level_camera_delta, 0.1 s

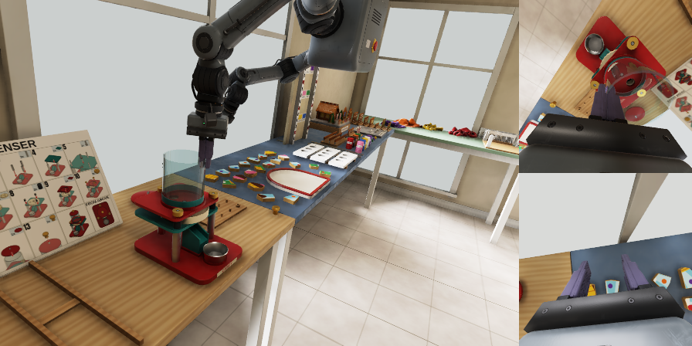R -163 351 1431, -46 84 30, 49 -4 87, 57. L -105 285 798, 0 100 1, -100 0 -1, 4. Base. Camera 550, 4 35 94, 99 -12 0

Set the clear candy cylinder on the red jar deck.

R500500500500500500500 L499498499500500500496 B500500500
